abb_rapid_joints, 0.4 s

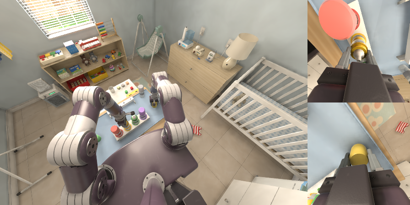R joints 17 68 30 62 0 20 5, 464 -313 39, 0 0 -100, -37 -93 0, 52. L joints -28 42 32 95 1 10 95, 371 17 145, 1 -1 -100, 92 -39 1, 47. Torso joints 859. Base. Camera -1 -38 940, 46 -26 -85, -50 -87 0
T_ROB_R: MoveAbsJ [17.0,67.6,30.4,62.3,0.5,19.7,4.6], vmax, fine, tool0;
T_ROB_R: g_MoveTo 52.2;
T_ROB_L: MoveAbsJ [-28.5,42.4,32.4,94.6,1.2,10.1,94.7], vmax, fine, tool0;
T_ROB_L: g_MoveTo 47.4;
Set_torso [859.0];
Set_base [0.0,0.0,0.0];

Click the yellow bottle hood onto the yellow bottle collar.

T_ROB_R: MoveAbsJ [17.0,67.6,30.3,62.3,0.5,19.8,4.5], vmax, fine, tool0;
T_ROB_R: g_MoveTo 50.2;
T_ROB_L: MoveAbsJ [-28.4,43.1,32.7,94.3,0.0,9.0,46.5], vmax, fine, tool0;
T_ROB_L: g_MoveTo 37.5;
Set_base [-0.2,0.1,0.0];
